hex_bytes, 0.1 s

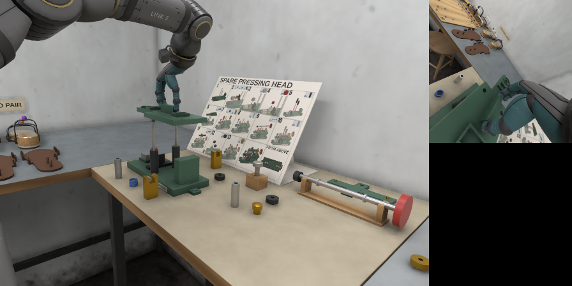R -110 96 736, 9 99 8, -67 0 75, 57, tips 16 9 105, 19 75 106, 3 82 105. Base. Camera 1117, 1 25 97, 100 -3 0

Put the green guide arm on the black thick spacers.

8018018188008008007B3800800800800800800800800800800800800
